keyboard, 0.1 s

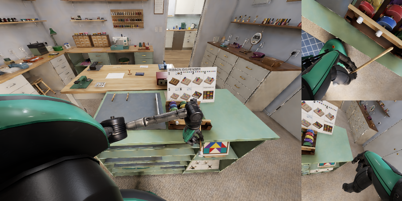R 488 212 168, -1 100 -1, 57 1 82, 46, tips 15 5 124, 15 89 126, 7 44 74, -10 40 66, -22 39 60. L 249 490 264, 73 64 -23, 60 -77 -22, 5, tips 16 -36 124, 24 -56 126, 6 -55 125, -10 -41 61, -21 -40 55. Base. Head 36 38. Camera 597, 0 65 76, 100 0 0

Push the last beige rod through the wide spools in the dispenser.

R> a7 r4 w1 L> a6 r2 w1 x5 B 7 -30 2.2
